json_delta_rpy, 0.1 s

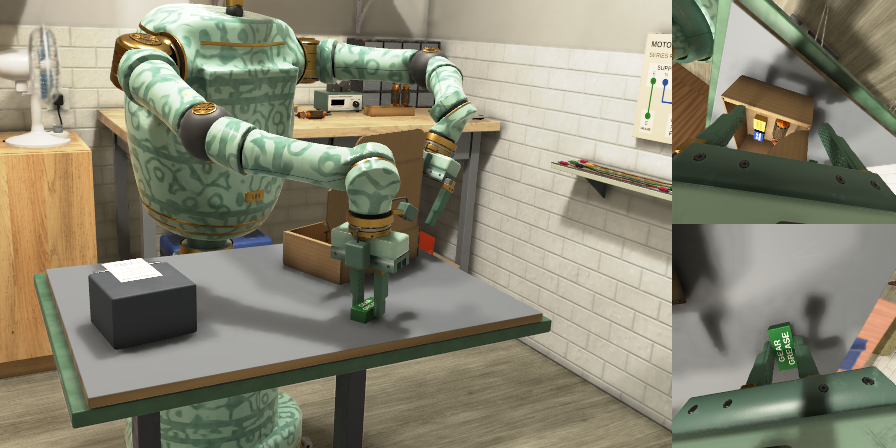R 652 -273 33, 0 7 -100, 100 6 0, 27. L 524 44 102, -17 -41 -90, 98 -9 -15, 103. Base. Camera 1217 -1135 453, -57 78 -27, 80 60 4

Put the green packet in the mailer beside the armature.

{"right": {"position": {"x": -0.1, "y": -0.2, "z": 10.0}, "grip": 0.22}}
